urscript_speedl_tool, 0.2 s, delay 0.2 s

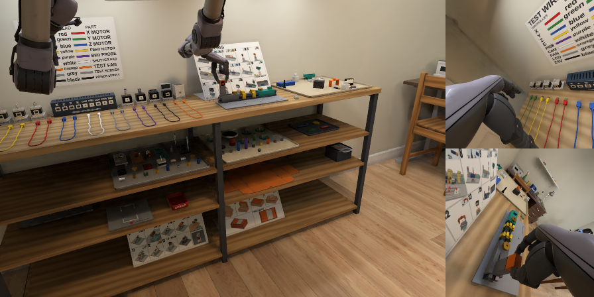R -15 267 1469, 8 98 -20, 99 -5 14, 10, tips 15 29 124, 22 63 125, 5 45 62, -12 43 56, -28 40 51. L -664 96 1126, -26 97 2, 93 25 -27, 96, tips 15 12 123, 26 -105 124, 5 -106 125, -16 -106 122, -40 -102 103. Base. Camera 1236, -2 39 92, 100 5 0

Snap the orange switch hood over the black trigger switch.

speedl(in_tool([-0.003, 0.001, -0.018, 0.00, 0.00, 0.00]), a=5) # right
rq_move(255) # right
set_thumb([0.000, 0.000, 0.000]) # right
set_index([0.000, 0.000, 0.000]) # right
set_middle([0.000, 0.000, 0.000]) # right
set_ring([0.000, 0.000, 0.000]) # right
set_little([0.000, 0.000, 0.000]) # right
speedl(in_tool([0.000, 0.000, 0.000, 0.00, 0.00, 0.00]), a=5) # left
rq_move(0) # left
set_thumb([0.000, 0.000, 0.000]) # left
set_index([0.000, 0.000, 0.000]) # left
set_middle([0.000, 0.000, 0.000]) # left
set_ring([0.000, 0.000, 0.000]) # left
set_little([0.000, 0.000, 0.000]) # left
set_base([0.000, 0.000, 0.00])
